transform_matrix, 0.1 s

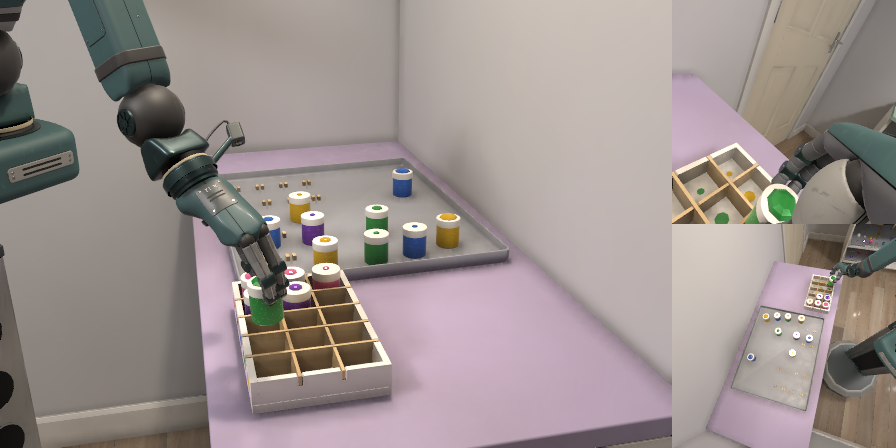R 23 -537 124, 25 -19 -95, -47 -88 5, 33, tips 15 21 124, 21 68 125, 4 70 125. Base. Camera -596 -1022 504, 79 49 -37, 52 -85 -2
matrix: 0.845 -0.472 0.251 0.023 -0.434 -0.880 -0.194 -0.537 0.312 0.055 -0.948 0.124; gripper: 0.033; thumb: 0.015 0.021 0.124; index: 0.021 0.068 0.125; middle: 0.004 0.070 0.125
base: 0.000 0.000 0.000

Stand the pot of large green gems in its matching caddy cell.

matrix: 0.845 -0.473 0.249 0.022 -0.434 -0.879 -0.195 -0.537 0.311 0.057 -0.949 0.124; gripper: 0.018; thumb: 0.015 0.030 0.123; index: 0.021 0.064 0.124; middle: 0.004 0.063 0.124
